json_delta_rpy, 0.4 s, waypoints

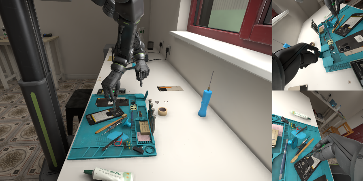R 254 -298 851, 3 -2 -100, -78 -63 -2, 3, tips 12 31 104, 20 45 106, 5 47 105, -8 35 52, -18 34 47. L 421 -119 842, -6 0 -100, -13 99 1, 0, tips 28 -65 79, 24 -89 104, 5 -33 54, -8 -32 49, -18 -31 46. Base. Camera 189 -866 1180, 24 86 -45, 96 -26 2

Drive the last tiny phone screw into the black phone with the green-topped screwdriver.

{"right": {"position": {"x": 1.1, "y": 1.2, "z": -2.3}, "rotation": {"roll": -0.2, "pitch": -0.1, "yaw": -0.2}, "grip": 0.00, "thumb": {"thumb_x": 0.4, "thumb_y": 3.1, "thumb_z": -0.9}, "index": {"index_x": -0.3, "index_y": -2.0, "index_z": -1.4}, "middle": {"middle_x": 0.4, "middle_y": -1.1, "middle_z": 0.2}, "ring": {"ring_x": -0.1, "ring_y": 0.1, "ring_z": -0.2}, "little": {"little_x": 0.4, "little_y": 0.0, "little_z": 0.0}}, "left": {"position": {"x": 0.0, "y": -0.3, "z": -0.3}, "rotation": {"roll": 0.1, "pitch": 0.0, "yaw": -0.1}, "thumb": {"thumb_x": 0.1, "thumb_y": -0.1, "thumb_z": -0.2}, "index": {"index_x": 0.4, "index_y": -3.2, "index_z": -1.9}, "middle": {"middle_x": 0.0, "middle_y": 0.0, "middle_z": -0.1}, "ring": {"ring_x": 0.0, "ring_y": 0.0, "ring_z": -0.1}, "little": {"little_x": 0.2, "little_y": 0.0, "little_z": -0.1}}, "base": {"forward": -0.2, "left": 0.0, "turn_left": 0.0}}
